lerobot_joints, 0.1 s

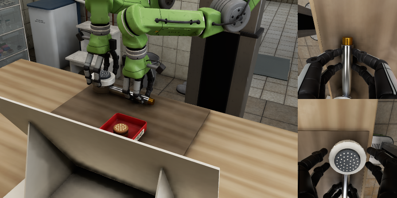R joints 8 -22 51 74 133 129 -60, 434 -246 922, 0 0 -100, -100 -10 0, 83, tips 18 -50 146, 18 50 146, -18 50 146, -18 -50 146. L joints -37 27 -1 70 138 130 -9, 433 -101 893, -16 0 -99, 99 1 -16, 18, tips 19 16 147, 18 -18 147, -18 -18 147, -18 17 146. Torso joints 841. Base. Camera 1170 334 1383, -76 -41 -51, -50 87 4
{"right_j1.pos": 7.7, "right_j2.pos": -21.8, "right_j3.pos": 50.6, "right_j4.pos": 74.0, "right_j5.pos": 133.4, "right_j6.pos": 129.2, "right_j7.pos": -59.7, "right_grip.pos": 66, "right_thumb_x.pos": 18.5, "right_thumb_y.pos": -49.6, "right_thumb_z.pos": 146.4, "right_index_x.pos": 18.4, "right_index_y.pos": 49.7, "right_index_z.pos": 146.4, "right_middle_x.pos": -18.4, "right_middle_y.pos": 49.6, "right_middle_z.pos": 146.5, "right_ring_x.pos": -18.4, "right_ring_y.pos": -49.8, "right_ring_z.pos": 146.2, "left_j1.pos": -37.2, "left_j2.pos": 27.3, "left_j3.pos": -1.0, "left_j4.pos": 70.2, "left_j5.pos": 138.5, "left_j6.pos": 130.2, "left_j7.pos": -8.6, "left_grip.pos": 14, "left_thumb_x.pos": 18.7, "left_thumb_y.pos": 16.2, "left_thumb_z.pos": 146.8, "left_index_x.pos": 18.4, "left_index_y.pos": -17.8, "left_index_z.pos": 146.6, "left_middle_x.pos": -18.4, "left_middle_y.pos": -17.6, "left_middle_z.pos": 146.9, "left_ring_x.pos": -18.4, "left_ring_y.pos": 16.6, "left_ring_z.pos": 146.2, "t1.pos": 841.5, "forward.pos": 0.0, "left.pos": 0.0, "turn_left.pos": 0.0}

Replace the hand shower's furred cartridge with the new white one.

{"right_j1.pos": 7.8, "right_j2.pos": -24.1, "right_j3.pos": 54.6, "right_j4.pos": 71.3, "right_j5.pos": 135.2, "right_j6.pos": 126.9, "right_j7.pos": -88.4, "right_grip.pos": 66, "right_thumb_x.pos": 18.4, "right_thumb_y.pos": -49.6, "right_thumb_z.pos": 146.4, "right_index_x.pos": 18.4, "right_index_y.pos": 49.4, "right_index_z.pos": 146.4, "right_middle_x.pos": -18.4, "right_middle_y.pos": 49.3, "right_middle_z.pos": 146.5, "right_ring_x.pos": -18.4, "right_ring_y.pos": -49.5, "right_ring_z.pos": 146.1, "left_j1.pos": -37.2, "left_j2.pos": 27.1, "left_j3.pos": -1.0, "left_j4.pos": 70.4, "left_j5.pos": 138.4, "left_j6.pos": 130.2, "left_j7.pos": -8.5, "left_grip.pos": 3, "left_thumb_x.pos": 18.6, "left_thumb_y.pos": -3.8, "left_thumb_z.pos": 137.8, "left_index_x.pos": 18.4, "left_index_y.pos": 9.2, "left_index_z.pos": 133.7, "left_middle_x.pos": -18.4, "left_middle_y.pos": 11.8, "left_middle_z.pos": 132.3, "left_ring_x.pos": -18.4, "left_ring_y.pos": -10.2, "left_ring_z.pos": 133.2, "t1.pos": 841.5, "forward.pos": 0.0, "left.pos": 0.0, "turn_left.pos": 0.0}
